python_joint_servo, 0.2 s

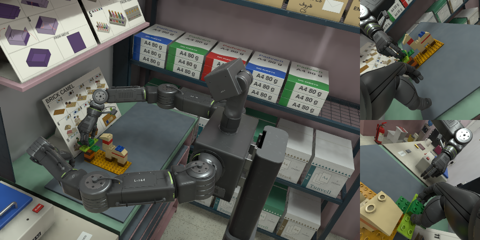R joints 86 10 -89 47 118 -66 -60, 619 17 128, 1 0 -100, 1 100 0, 26, tips 12 19 104, 20 58 105, 5 59 105, -8 36 47, -18 35 43. L joints 81 38 -85 60 119 -74 -74, 600 199 105, 1 0 -100, -1 100 0, 44, tips 12 -11 104, 20 -67 105, 5 -67 105, -8 -34 55, -18 -32 49. Torso joints 741. Base. Camera -49 920 1024, 24 -80 -56, -92 -38 14
right.servo_j([1.502, 0.168, -1.558, 0.815, 2.063, -1.146, -1.044])
right.gripper.move(0.026)
right.move_thumb(0.012, 0.019, 0.104)
right.move_index(0.020, 0.058, 0.105)
right.move_middle(0.005, 0.059, 0.105)
right.move_ring(-0.008, 0.036, 0.047)
right.move_little(-0.018, 0.035, 0.043)
left.servo_j([1.418, 0.660, -1.476, 1.041, 2.080, -1.288, -1.296])
left.gripper.move(0.044)
left.move_thumb(0.012, -0.011, 0.104)
left.move_index(0.020, -0.067, 0.105)
left.move_middle(0.005, -0.067, 0.105)
left.move_ring(-0.008, -0.034, 0.055)
left.move_little(-0.018, -0.032, 0.049)
torso.move(0.741)
base.move(0.000, 0.000, 0.000)

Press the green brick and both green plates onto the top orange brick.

right.servo_j([1.487, 0.155, -1.558, 0.787, 2.061, -1.146, -1.062])
right.gripper.move(0.012)
right.move_thumb(0.015, 0.044, 0.097)
right.move_index(0.019, 0.045, 0.101)
right.move_middle(0.005, 0.050, 0.103)
right.move_little(-0.018, 0.034, 0.044)
left.servo_j([1.418, 0.653, -1.476, 1.028, 2.081, -1.292, -1.301])
left.move_thumb(0.012, -0.010, 0.104)
left.move_middle(0.005, -0.068, 0.105)
left.move_little(-0.018, -0.032, 0.050)
